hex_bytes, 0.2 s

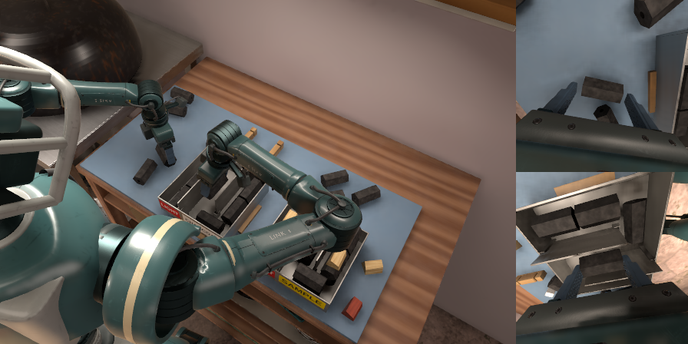R -102 844 595, -19 97 12, -55 0 -83, 70. L -262 890 746, 0 100 0, 51 0 -86, 87. Base. Camera 944, 1 80 60, 100 -1 0

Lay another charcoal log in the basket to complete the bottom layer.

84C80294480080080068D80380084A80080080035F800800800
